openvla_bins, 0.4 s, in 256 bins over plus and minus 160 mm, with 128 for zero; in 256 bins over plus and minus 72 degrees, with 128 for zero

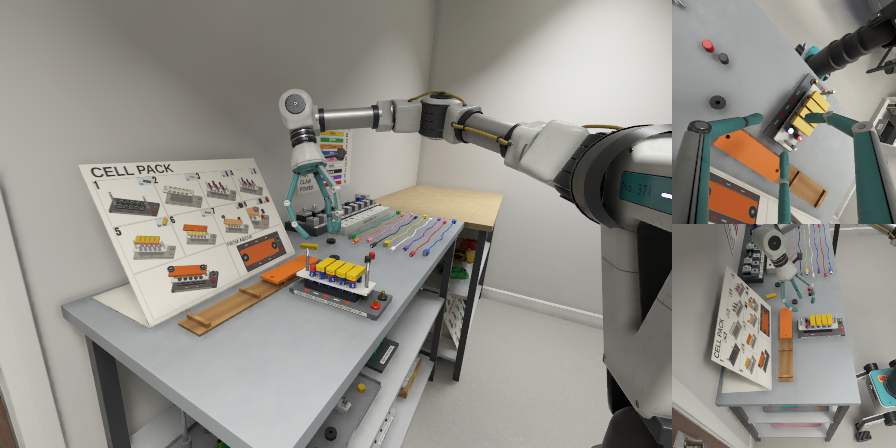R -27 15 695, 22 97 -5, -32 3 -95, 72, tips 0 -42 199, 37 21 199, -37 22 200. Base. Camera 325, 5 -96 -27

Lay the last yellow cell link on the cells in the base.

106 132 211 126 173 141 104 128 128 128 128 128 128 128 128 128 128 128 128
